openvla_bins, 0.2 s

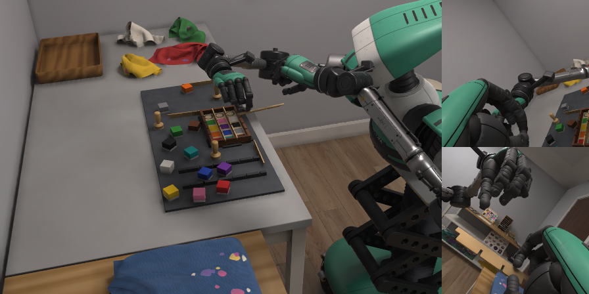R 64 -83 1312, 28 95 -14, 23 -20 -95, 5, tips 18 32 107, 19 59 108, 6 45 63, -10 43 56, -22 42 51. L 151 -152 1284, -42 38 82, 57 82 -8, 18, tips 15 -30 124, 24 -63 125, 6 -63 125, -10 -40 66, -22 -39 60. Base. Camera 1721, -4 -82 -56

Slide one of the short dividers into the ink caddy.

128 129 128 124 109 112 1 128 128 128 128 128 128 128 128 128 128 128 128 128 128 128 126 131 134 129 129 130 48 128 128 128 128 128 128 128 128 128 128 128 128 128 128 128 128 128 128
